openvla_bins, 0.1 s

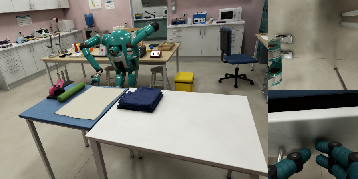R -432 0 1921, -23 89 -39, -92 -6 39, 5, tips 0 -12 145, 12 11 147, -12 11 147. L -23 -223 1907, 10 91 41, -37 42 -83, 126, tips 0 75 146, 12 -74 147, -12 -74 147. Base. Camera 1476, -10 -90 -41

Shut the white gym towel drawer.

128 129 126 128 128 128 14 128 128 128 128 128 128 128 128 128 128 128 128 128 128 128 254 128 128 128 128 128 128 128 128 128 128 128 128
